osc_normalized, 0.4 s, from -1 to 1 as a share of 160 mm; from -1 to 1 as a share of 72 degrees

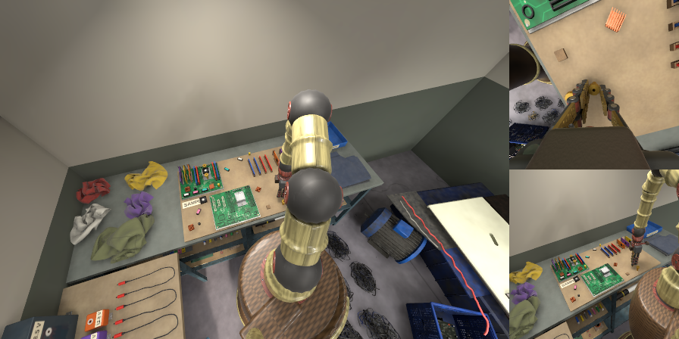R 361 -319 63, 0 0 -100, 78 -63 0, 22. Base. Camera 34 140 1044, 46 -37 -81, -63 -78 0

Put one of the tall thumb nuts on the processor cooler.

[0.007, 0.002, 0.081, 0.001, 0.001, 0.007, 1.00, 0.000, 0.000, 0.000]
